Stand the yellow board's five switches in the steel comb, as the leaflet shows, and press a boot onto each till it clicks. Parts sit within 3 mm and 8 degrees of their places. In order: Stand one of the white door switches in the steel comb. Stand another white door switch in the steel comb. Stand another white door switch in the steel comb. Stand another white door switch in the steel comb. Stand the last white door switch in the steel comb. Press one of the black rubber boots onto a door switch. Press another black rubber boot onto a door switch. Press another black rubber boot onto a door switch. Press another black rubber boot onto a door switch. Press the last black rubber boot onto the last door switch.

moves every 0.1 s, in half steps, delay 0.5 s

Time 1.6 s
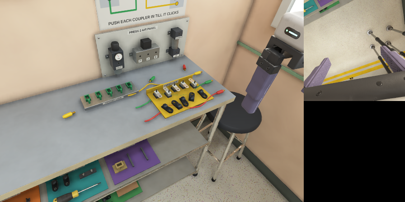C544 R549556301500600500595500532110e601517373

hold
B500501500
B501504500
B501508500
B502513500
B503518500
B504522500
B504525500
B505528500
B506532500
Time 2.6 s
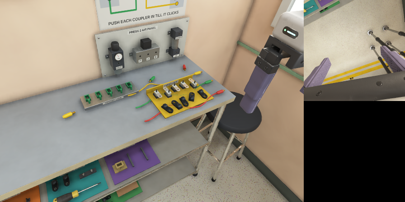C544 R548556301500600500595501532110e600517373

B506536500
B506539500
B507541500
B508542500
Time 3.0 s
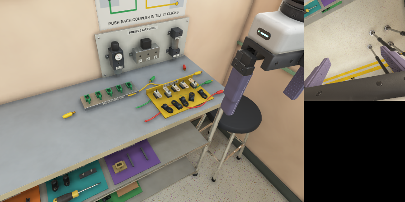C544 R539556300500600500595500532110e591517371

B508544500
B508546500
B508547500
B508547500
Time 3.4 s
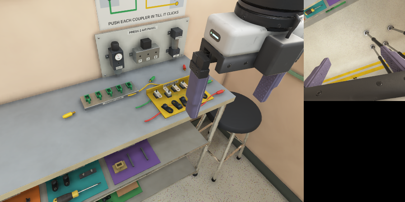C544 R525556298500600500595500532110e577517369

B508547500
B508547499
B508547499
B507546500
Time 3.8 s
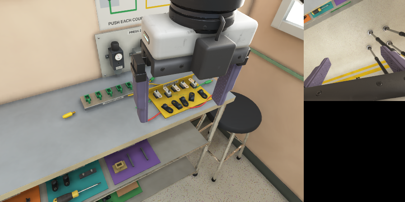C544 R510556296500600500595500532110e559517367

B507544500
B507542500
B507539500
B506537500
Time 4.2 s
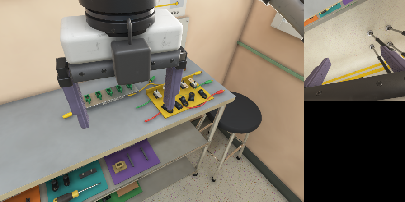C544 R490556293500600500595500532110e540517364

B506534500
B505531500
B505527500
B504523500
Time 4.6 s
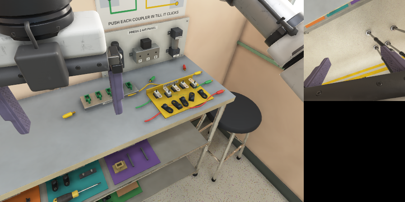C544 R472556290500600500595500532110e522517361

B503519500
B502515500
B502511500
B501507500
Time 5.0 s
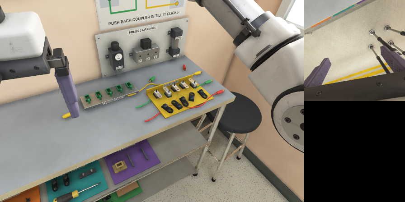C544 R457556288500600500595500532110e508517359

hold
hold
hold
hold
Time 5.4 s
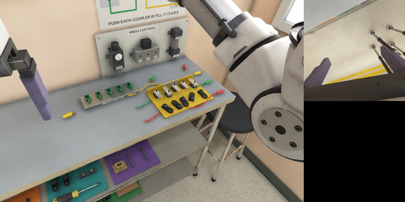C544 R447556286500600500595500532110e500517358

hold
hold
hold
R516510524500500500460
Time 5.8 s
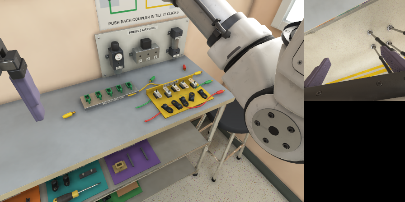C544 R445556286500600500595500532110e498517357

R532520551500500500460
R550532581500498500460
R558540595
R566548608499496498500
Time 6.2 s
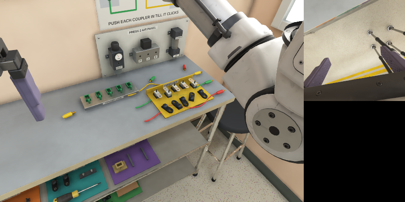C544 R446556286500600500595500532110e498517357

R569552611499496498460e622538559
R570554613500494500460e637526546
R571556612502494499460
R571560612501494498473e633542527
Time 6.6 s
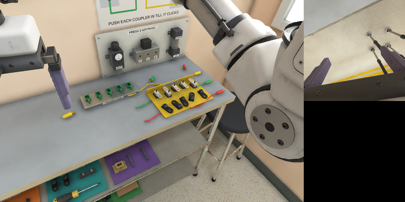C544 R452561297499600500595501532107e506520365

R569562611501494498500e635528511
R566564609500494500500e632530500
R568566609500494500500
R566566609500494500500
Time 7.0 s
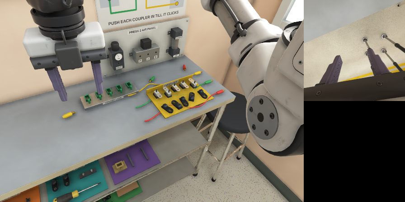C544 R466571320499600499593501536050e530528377

R566568608502494499500
R566568608502494499500
R566570608502494499500
R566570608500494500500
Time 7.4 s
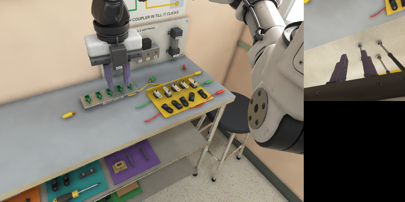C544 R478582340500600500592500539030e558536381

R565572606500494500500
R565574606502494499500
R562574602502494499500
R557574593
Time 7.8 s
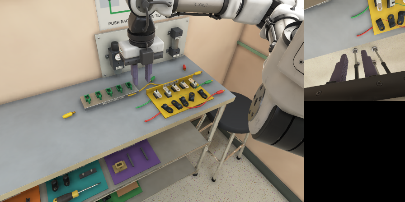C544 R491596362500600500590501543030e580548378

R550572581502498499500
R537564560502498499500
R522550539
R510530520
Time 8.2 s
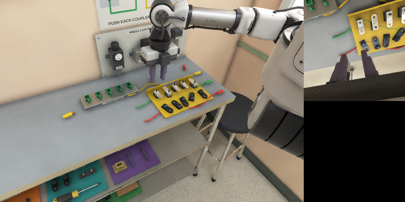C544 R506613387500600500588501547030e594556371

hold
hold
hold
hold
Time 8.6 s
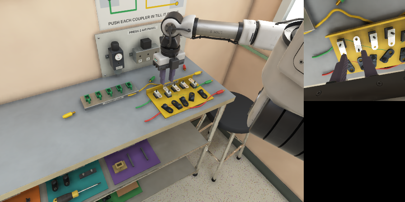C544 R515627402500600500587500549030e599562368

R503508495
R507520489e510518491
R507534489
R505540494
R501538498
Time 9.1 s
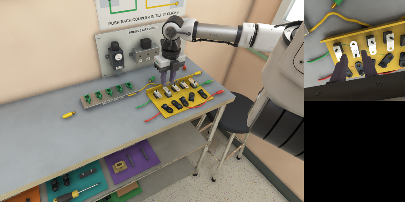C544 R515629403500600500587500549030e599564368

R499532498
R500520500
R500510500
hold
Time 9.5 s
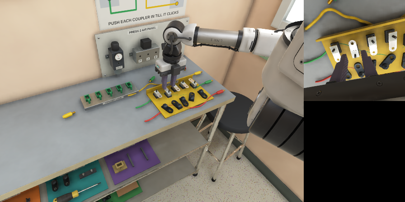C544 R517634402500600500587500549030e600567367

hold
R500500500500500500470
hold
hold
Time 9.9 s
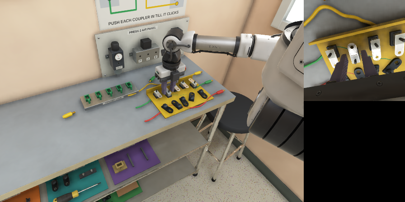C544 R517639401500600500587500549030e599570366

hold
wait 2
R500494500
R500482500
R500468500
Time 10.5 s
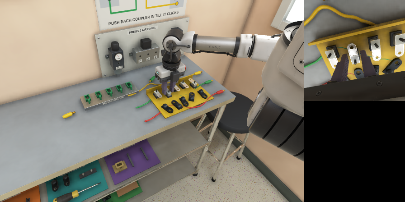C544 R517640401500600500587500549020e599570366

R500456500
R500460500
hold
R500494500
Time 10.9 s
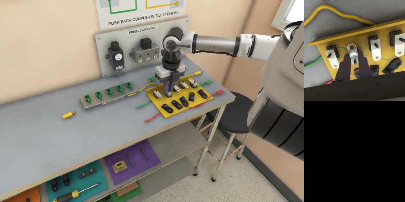C544 R517639401500600500587500549017e599570366

R500500500
hold
R496498499
R478488496500506500500
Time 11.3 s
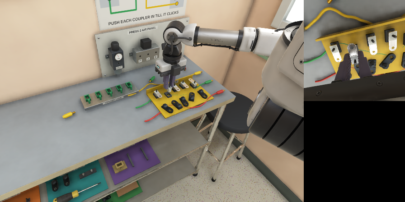C544 R517632401500600500587500549017e600565367

R458476492500514500500
R444470488500530500500e459498525
R438470487500548500500e456504526
R438472487500562500500
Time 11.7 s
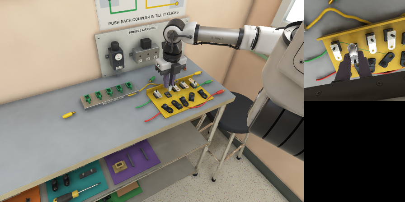C544 R517631401500600500587500549017e600565367

R436476488500568500500
R436476488500574500500
R435480486500578500500
R435482486500582500500
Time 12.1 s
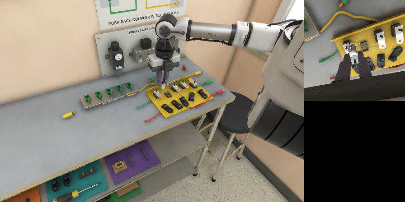C544 R510627400500600500592500540017e595564370

R433486487500586500500
R433490487502590499500e439508518
R431492485502592499500
R431496485500592500500
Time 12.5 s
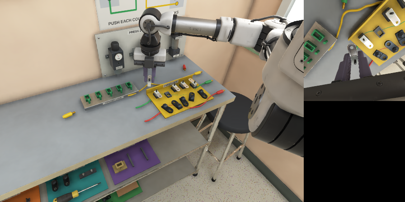C544 R495621397500600500599500487017e585564375

R431498487500592500500
R433500487501592502500
R433500487502592501500
R433500485502590499500e434512503
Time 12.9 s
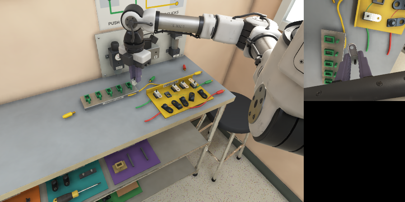C544 R482619394500600500574500433017e572564379

R431502485500588500500
R431504485500584500500
R431504487500582500500
R433506487502576499500
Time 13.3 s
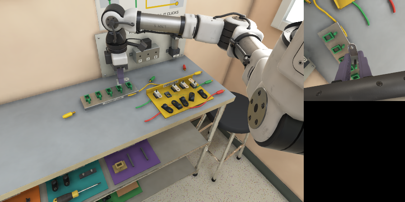C544 R470618391500600499527499404017e559565382

R433508487502572501500
R433512485502566501500
R437516486500558500500
R447528489500538500500
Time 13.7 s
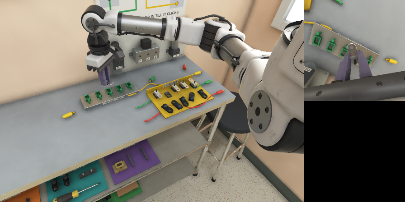C544 R454619388500600499460499408017e546567382

R460534493500520500500
R478524496
hold
R500500500
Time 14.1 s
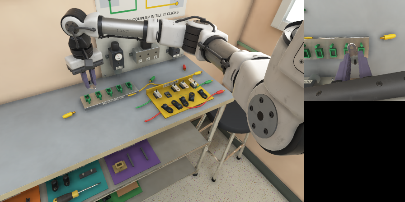C544 R440621385500600500421500438017e532568380

hold
hold
R504508513500502500500
R507518523
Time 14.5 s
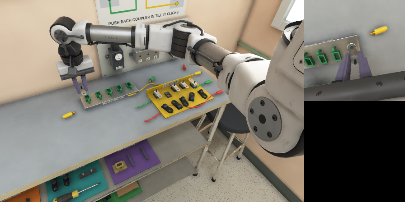C544 R433626383500600500414500450017e524570378

R507528523501502502500
R502534514
R502532506
R500528500
R500522500
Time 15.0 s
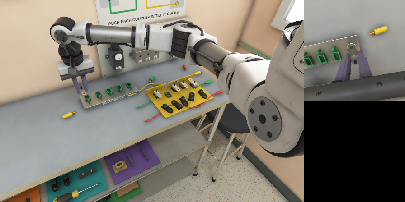C544 R434626384500600500414500450017e524570378

R499518502
R501516502
R500514500
R500508500
